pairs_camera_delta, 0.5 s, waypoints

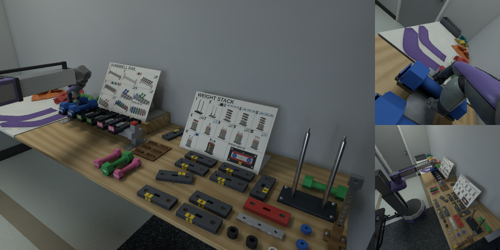R -683 -126 1485, -2 92 39, -84 -23 49, 43, tips 15 18 122, 24 77 123, 7 77 123, -9 32 78, -18 32 70. Base. Camera 630, 2 -91 -41

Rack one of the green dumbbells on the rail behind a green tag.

position x=+23 y=-37 z=-48 rotation rx=-0.1 ry=+9.5 rz=+4.5 grip=-1 thumb thumb_x=+0 thumb_y=+1 thumb_z=+0 index index_x=+0 index_y=-1 index_z=+0 middle middle_x=+0 middle_y=+0 middle_z=+0 ring ring_x=+0 ring_y=+0 ring_z=-1 little little_x=+0 little_y=+0 little_z=+1 | base forward=+0 left=+0 turn_left=+0.0
